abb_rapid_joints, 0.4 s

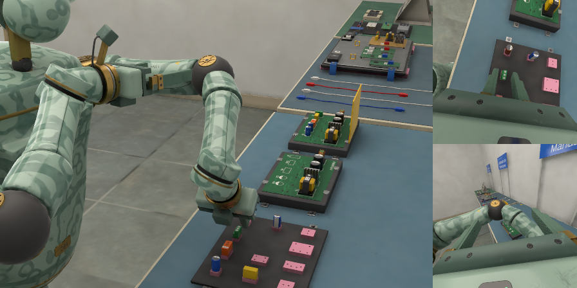R joints 105 33 -62 142 59 -59 -104, 373 60 1218, 41 91 -6, 91 -40 10, 110. L joints 113 4 -112 83 -137 136 114, 508 104 907, 1 61 -79, 100 0 0, 28. Torso joints 238. Base. Camera 827 -923 1541, -31 87 -40, 94 34 1
T_ROB_R: MoveAbsJ [105.1,33.5,-62.2,142.4,59.4,-58.8,-103.7], vmax, fine, tool0;
T_ROB_R: g_MoveTo 110.0;
T_ROB_L: MoveAbsJ [112.7,3.6,-112.0,82.6,-137.3,135.8,113.7], vmax, fine, tool0;
T_ROB_L: g_MoveTo 28.1;
Set_torso [238.3];
Set_base [0.0,0.0,0.0];

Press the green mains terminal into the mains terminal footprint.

T_ROB_L: MoveAbsJ [111.2,4.5,-111.8,82.8,-137.7,134.6,114.4], vmax, fine, tool0;
